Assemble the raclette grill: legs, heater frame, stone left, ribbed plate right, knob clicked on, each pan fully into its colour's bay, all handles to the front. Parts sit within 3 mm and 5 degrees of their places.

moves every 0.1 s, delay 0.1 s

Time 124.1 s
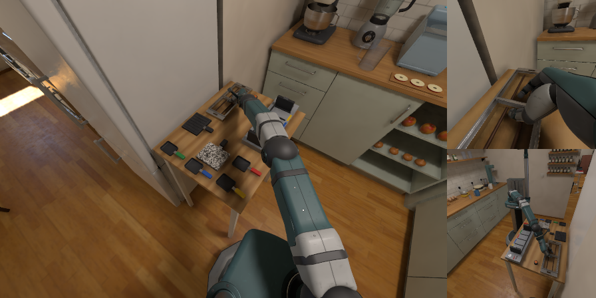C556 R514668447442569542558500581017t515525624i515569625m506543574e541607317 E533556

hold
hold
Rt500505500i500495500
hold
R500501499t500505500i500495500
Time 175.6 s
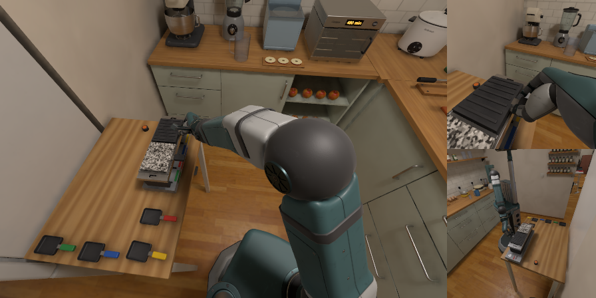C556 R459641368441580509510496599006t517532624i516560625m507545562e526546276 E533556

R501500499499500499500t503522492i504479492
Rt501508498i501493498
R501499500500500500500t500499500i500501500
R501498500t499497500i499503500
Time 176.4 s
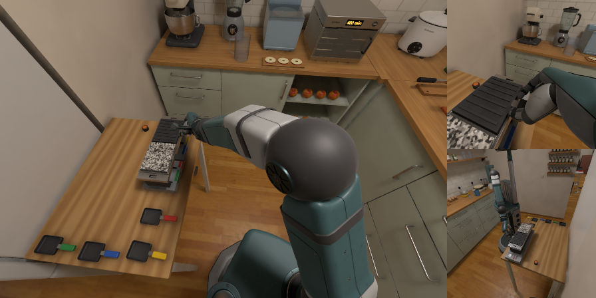C556 R460640368441581509510496599019t516523624i515570625m507544565e526546276 E533556

Ri500502500m500499507
R500499500500500500500m500500506
Ri500498500
R500500500t500501500m500500502
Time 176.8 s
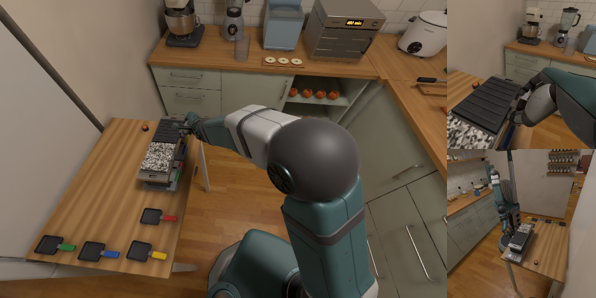C556 R460640368441581509510496599026t515519624i515575625m507544573e526546276 E533556

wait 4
R501500500
R502500501
hold
hold
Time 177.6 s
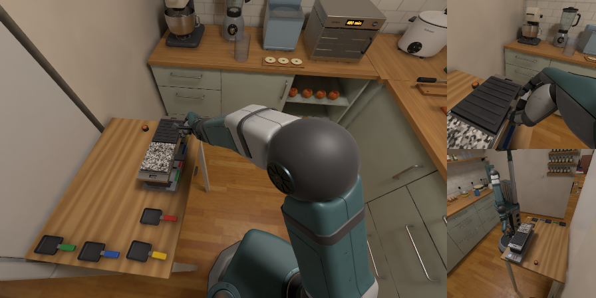C556 R460640368442581509510496599024t516519624i515574625m507543574e526546276 E533556

hold
R502496499
R504491499500501500500t500499500i500501500
R506484500
R506479500500500499500
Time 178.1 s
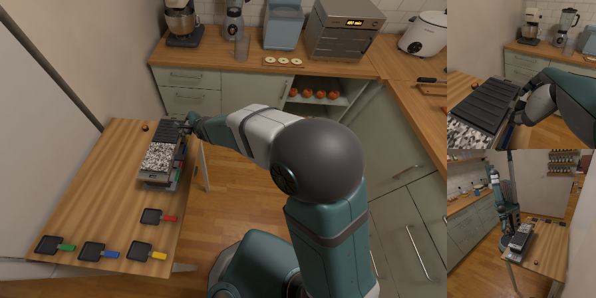C556 R461639368442581509510496599024t516519624i515574625m507543574e527545275 E533556

R502478503501497496500
R496479507501494493500
R491480510501492491500
R490481510502492490500
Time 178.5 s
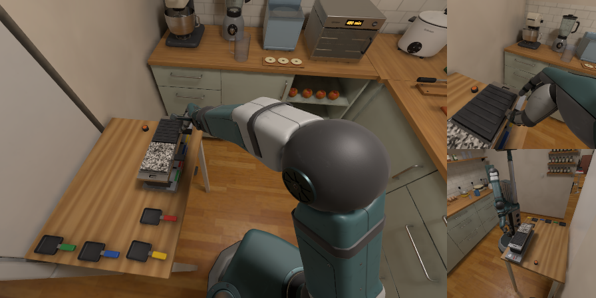C556 R462630370446584508506494600026t515519624i515575625m507543574e529542272 E533556

R493485507502493493500
R495490504501496496500
R498496502500498498500
R499499501
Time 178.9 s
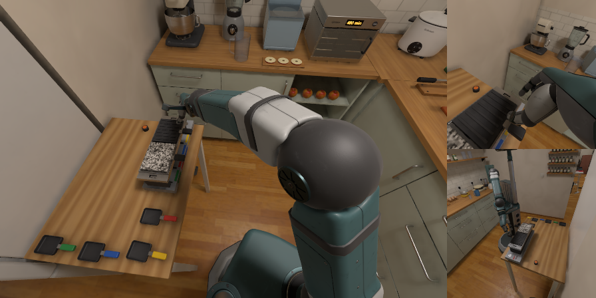C556 R459624373455589505496492600026t515519624i515575625m507543574e528543273 E533556

hold
hold
hold
B507500499
B518500499
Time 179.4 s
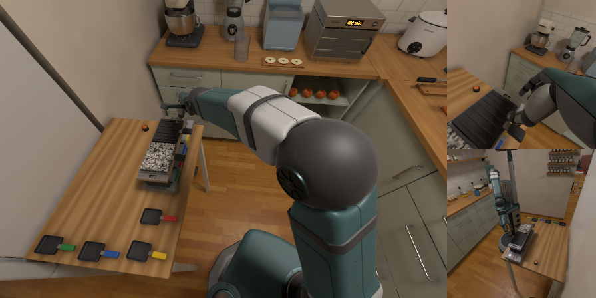C556 R459623373455589505495493600026t515519624i515575625m507543574e528543273 E533556

B531500500
B543500500
B552500499
B559500499
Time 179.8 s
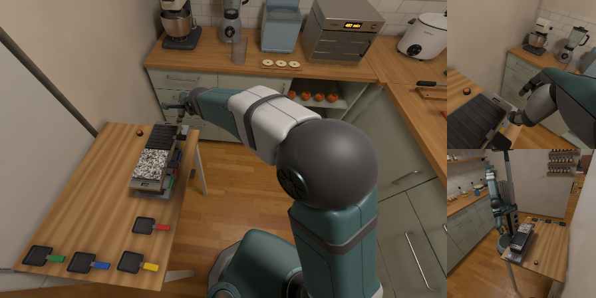C556 R459623373455589505496492600026t515519624i515575625m507543574e528543274 E533556

R501500500 B562500499
B563500500
B562500500
B557500500
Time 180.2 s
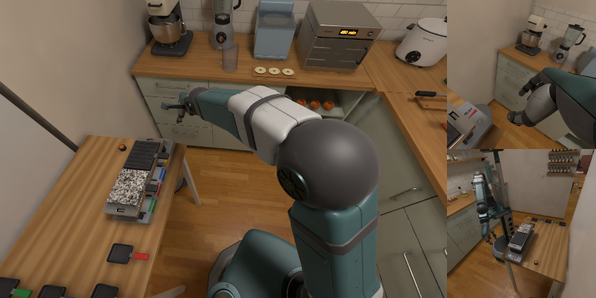C556 R459623373455589505496493600026t515519624i515575625m507543574e528543273 E533556

B549500499
B539500499
B528500500
B515500500
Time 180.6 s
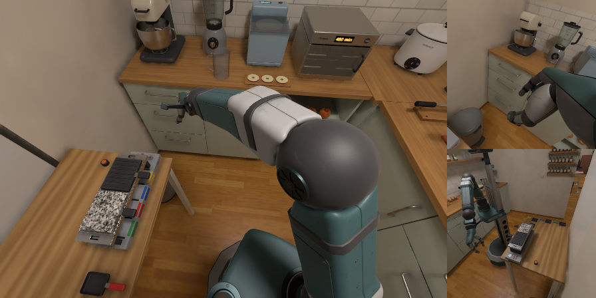C556 R459623372455589505495493600026t515519624i515575625m507543574e528543273 E533556

B506500503
B507500510
B515500520
R501501502 B525501531
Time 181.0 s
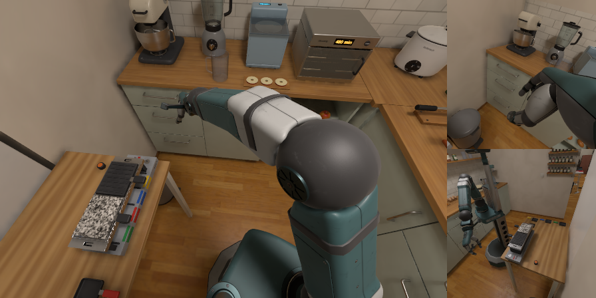C556 R459623373455589505495492600026t515519624i515575625m507543574e529543274 E533556

B533501541
B539502549
R500500500 B545502556
R499500500 B551503563
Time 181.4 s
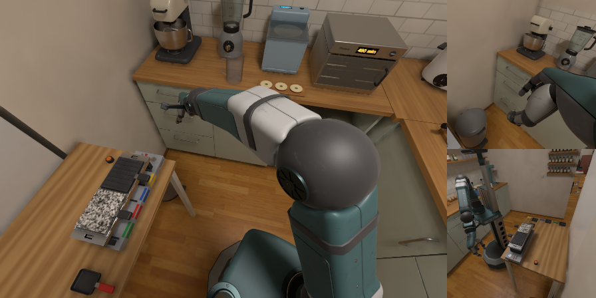C556 R459623373455589505495492600026t515519624i515575625m507543574e528543273 E533556

B556503570
B560504575
B563505578
R500500500 B564505580
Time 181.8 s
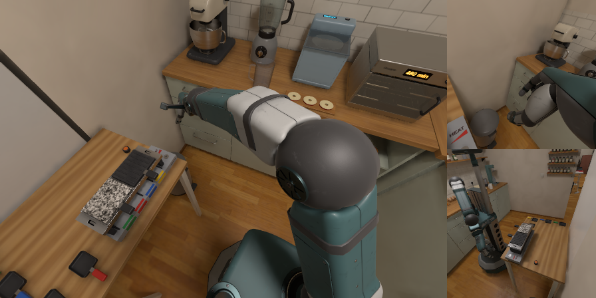C556 R458623373455589505495493600026t515519624i515575625m507543574e528543273 E533556

B563505578
B563505577
B562505575
B558504571
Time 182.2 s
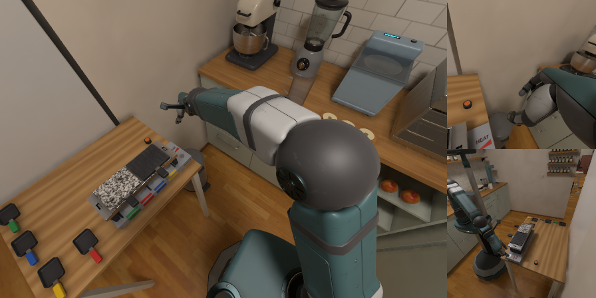C556 R458623373455589505495493600026t515519624i515575625m507543574e528543273 E533556

B554504566
B549503560
B543503553
B536502544
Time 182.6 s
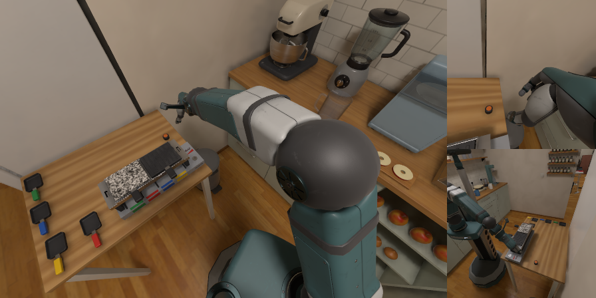C556 R458623372455589504495493600026t515519624i515575625m507543574e528543273 E533556

R500499499 B529502534
B521501525
R501500500 B512501515
R501500500
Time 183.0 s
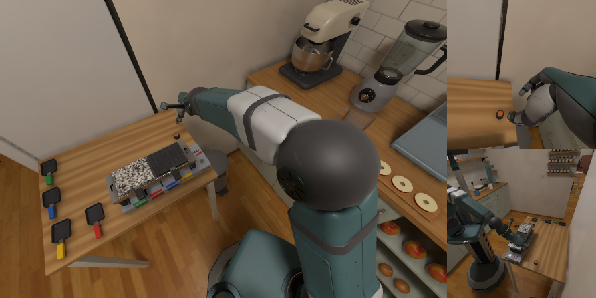C556 R458623372455589504495493600026t515519624i515575625m507543574e528543273 E533556

hold
hold
hold
hold
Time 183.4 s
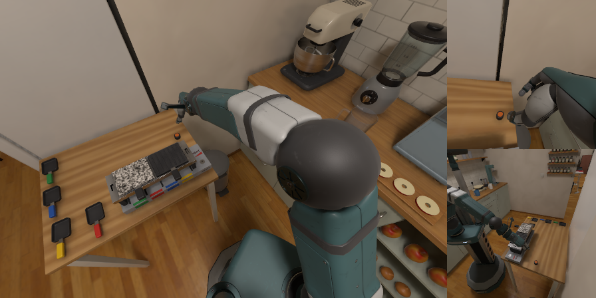C556 R459623373455589505496493600026t515519624i515575625m507543574e528543273 E533556

hold
hold
hold
R500500500 B500500500
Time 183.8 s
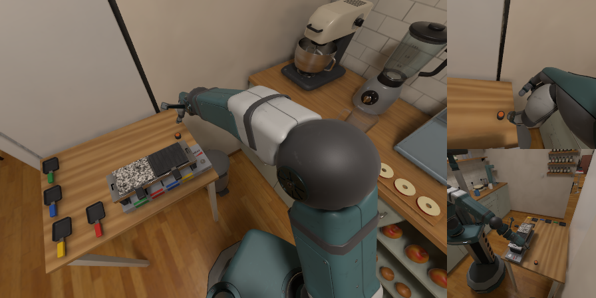C556 R459623373455589505496493600026t515519624i515575625m507543574e528543273 E533556

R498503501500499499500
R496507503501497497500
R493514507501493493500
R489521511502490490500
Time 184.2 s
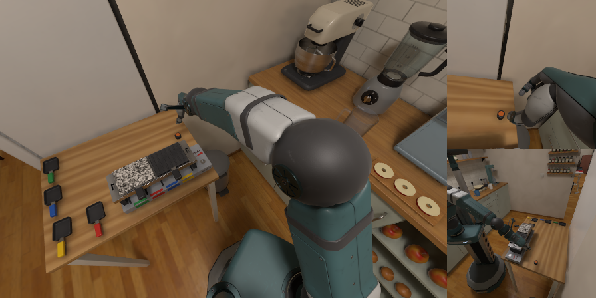C556 R458626374458591504492492599026t515519624i515575625m507543574e527544275 E533556

R485529514502487488500
R482534516502485486500
R480537517503483485500
R480538517503482485500
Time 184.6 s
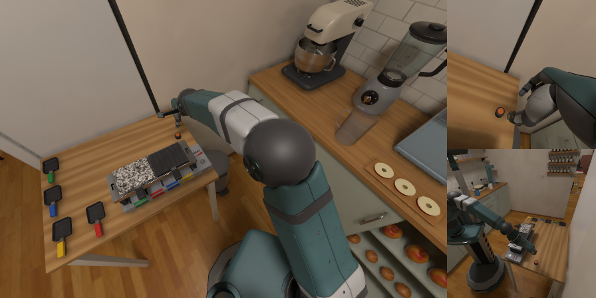C556 R452639380477597500471493595026t515519624i515575625m507543574e520554284 E533556

R481536515503483486500
R483534513502485488500
R488532509502489492500
R493530506501493495500
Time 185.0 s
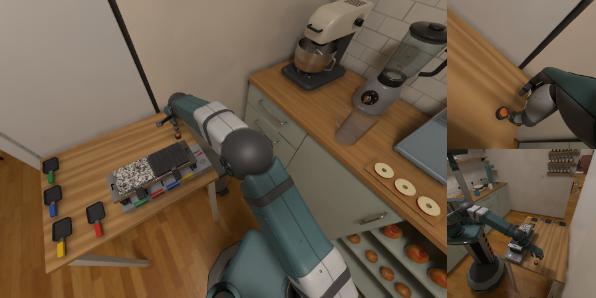C556 R445655386497600499448499585026t515519624i515575625m507543574e512571294 E533556

R497522503501497498500
R499515501
R500507499
R500502499500500500500
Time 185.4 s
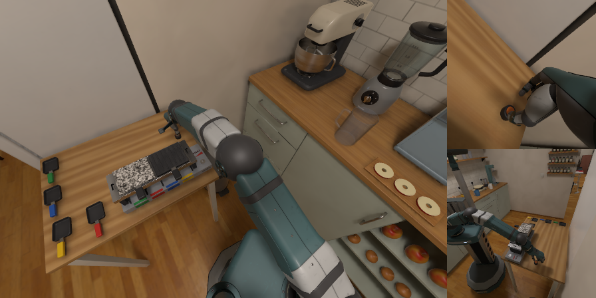C556 R443664387500600500444500583026t515519624i515575625m507543574e509579297 E533556

hold
hold
R502495499
R504492497
R506493494
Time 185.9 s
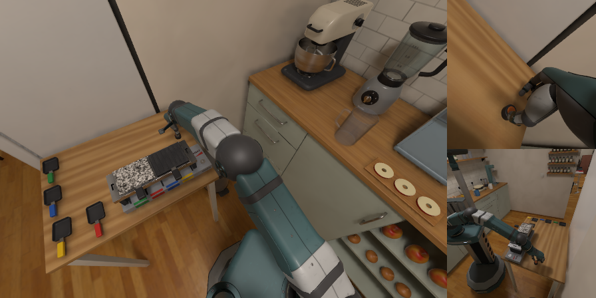C556 R444663387500600500444500583026t515519624i515575625m507543574e509579297 E533556

R508497493
R506503495
R502507498
R500506500
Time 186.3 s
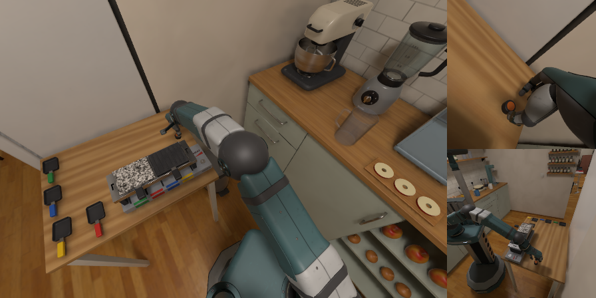C556 R446662385500600500444500583026t515519624i515575625m507543574e511575295 E533556

R500503500
R501500500
hold
R500500500
R500503500
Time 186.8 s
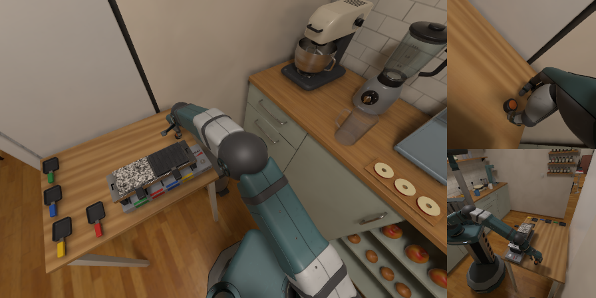C556 R446664385500600500444500583026t515519624i515575625m507543574e510575296 E533556

R501507500
R501510500
R501511500
R500510499
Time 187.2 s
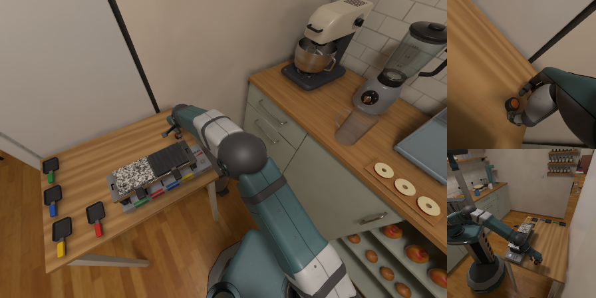C556 R446666385500600500444500583026t515519624i515575625m507543574e510577296 E533556

R500508499
R500504500
hold
hold
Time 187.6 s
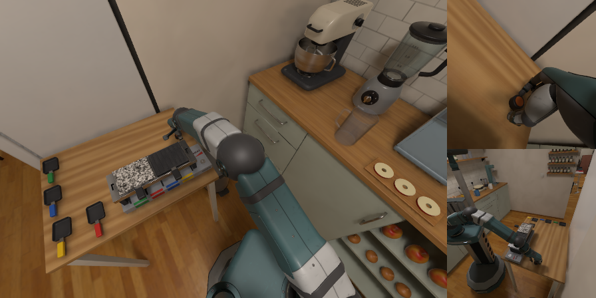C556 R446670385500600500444500583026t515519624i515575625m507543574e510578297 E533556

Rt500504500i500495500
hold
Rt500504500i500495500
Rt500503500i500495500
Rt500503500i500495500
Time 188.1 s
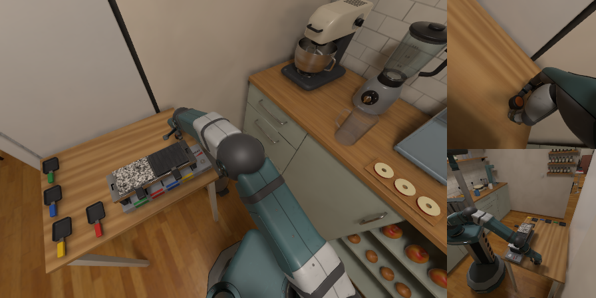C556 R446670385500600500444500583020t516522624i516570625m507543574e510578297 E533556

Rt500503500i500495500
Rt500503500i500495500
Rt500501500i500497499
Rt500507499i501492498m500500498
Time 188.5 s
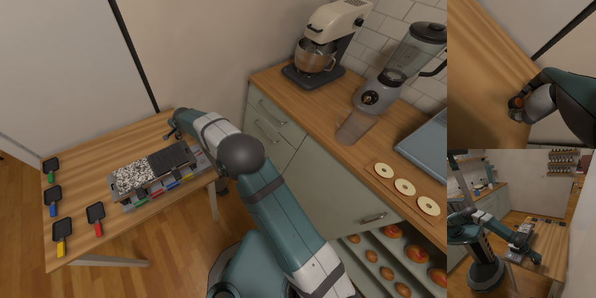C556 R446670385500600500444500583016t516524624i515566626m507543574e510578297 E533556

Rt501514497i502487496m500500497
Rt501516496i502486496m500500497
Rt501517496i502485496m500500497
Rt501516496m500500497
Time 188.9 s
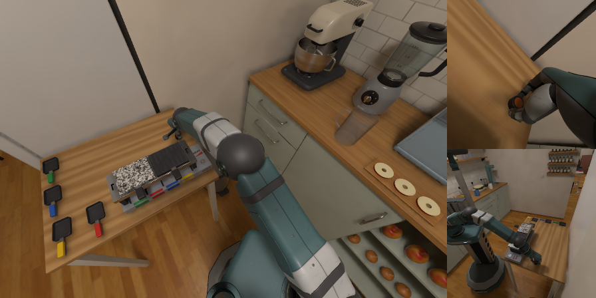C556 R446670385500600500444500583013t516525624i516564625m507543572e510578297 E533556

Rm500500497
Ri502485495m500500497
R501499500
R501494500m500500497
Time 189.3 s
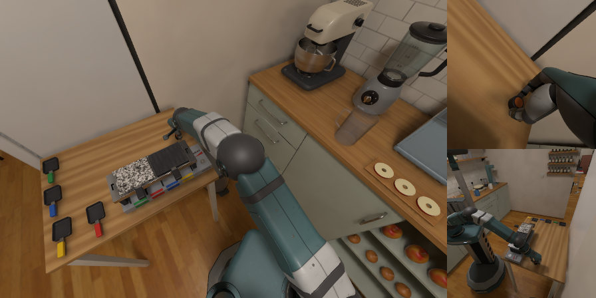C556 R446670385500600500444500583013t515526624i516564625m507544568e510578297 E533556

R501488499
R506481493m500500497
R512474487500501500500
R520465480
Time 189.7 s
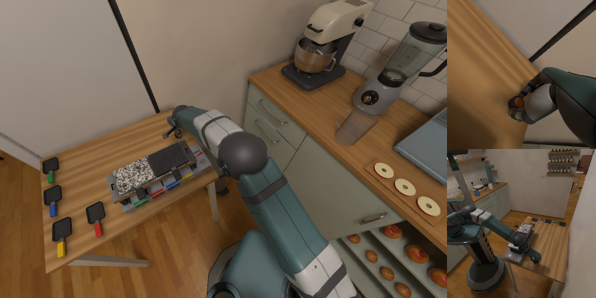C556 R447665384500600500444500583013t515526624i516564625m507544565e511574295 E533556

R525458475500501500500m500501499
R527455472500501500500
R527456471
R526466472499501499500
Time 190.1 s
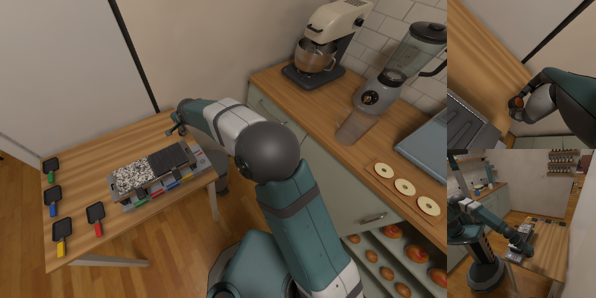C556 R457648374499600501445499584014t515526624i516564625m507544563e519556285 E533556

R526478472
R527495470499501500500
R529509468499502500500
R530517466
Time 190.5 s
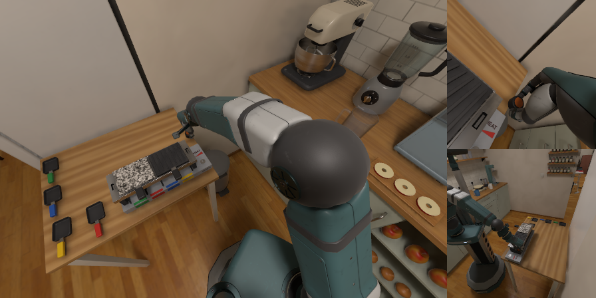C556 R468639361500600501447499585014t515526624i516564625m507545563e528543273 E533556

R529520467
R520521473
R511521481
R503519490
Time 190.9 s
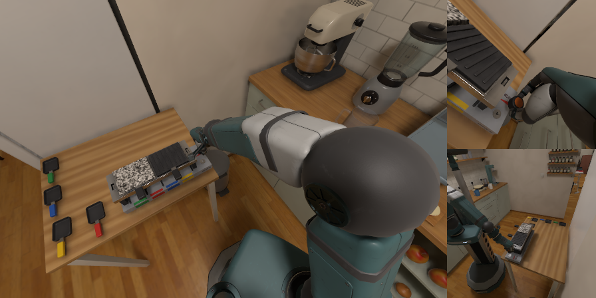C556 R479647348500600501448499585014t515526624i516564625m507545563e532538266 E533556

R499515496
R498508498
hold
hold
